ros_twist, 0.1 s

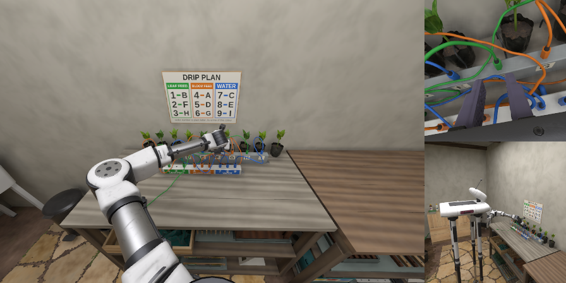R 888 -28 962, 70 -2 -71, -4 -100 -2, 27. Base. Head 0 34. Camera 258 0 1436, 82 0 -57, 0 -100 0

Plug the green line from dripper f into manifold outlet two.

twist: {linear: {x: -0.216, y: 0.137, z: 0.085}, angular: {x: 0.67, y: 0.64, z: -0.69}}
gripper: {position: 0.027}
cmd_vel: {linear: {x: 0.000, y: 0.000}, angular: {z: 0.00}}
head: {pan: 0.00, tilt: 0.00}
